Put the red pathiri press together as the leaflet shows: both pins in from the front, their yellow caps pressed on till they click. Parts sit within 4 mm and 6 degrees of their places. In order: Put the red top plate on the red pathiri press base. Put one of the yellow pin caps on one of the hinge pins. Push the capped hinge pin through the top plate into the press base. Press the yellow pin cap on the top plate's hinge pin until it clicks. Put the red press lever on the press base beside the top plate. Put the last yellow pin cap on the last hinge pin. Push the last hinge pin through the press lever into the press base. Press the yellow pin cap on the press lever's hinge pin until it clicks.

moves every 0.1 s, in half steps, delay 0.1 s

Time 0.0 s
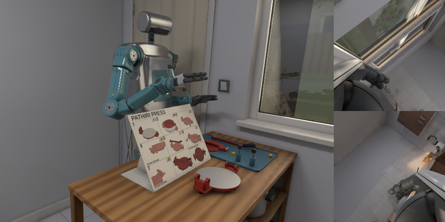C512 R539511487598483491489490401096t515488623i521606624m504606625e436561529 L559548586509483402401512489096t515512623i521394624m504394625e489563688

hold
R501502501496498504500t500506501i500494501m500494500
R500508503490494510500t500511501i500489501m500488500
R500512506484490516500t500511501i500488501m500488500
R501516507480488520500t500512500i500488500m500488500
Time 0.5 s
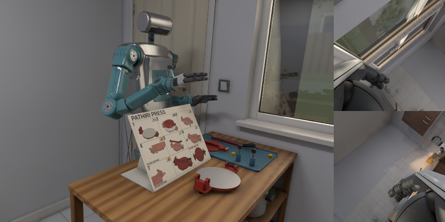C512 R540513487599487494492485401086t515496624i521596626m504598625e434560527 L559548586509483402401511489096t515512623i521394624m504394625e489563688

R503516508477488523500t500512500i500489500m500488500
R501518507476486524500t500512500i500489500m500488500
R501518507476486524500t500512500i500489500m500488500e461450446
R503516508474486523500t500511500i500489500m500488500e465448448
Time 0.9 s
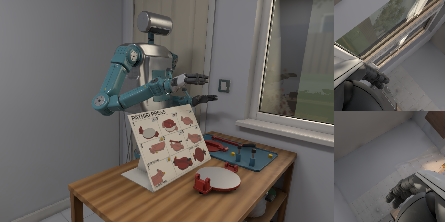C512 R540516489600501503504471404061t515509624i521584626m504585625e426553518 L559548586509483402401511489096t515512623i521394624m504394625e489563688

R503516508474486523500t500510500i500488500m500488500
R503518511474486523500t500509500i500494500m500495500
R501518510473488524500t500503500i500495500m500495500
R503516508473488524500t500503500
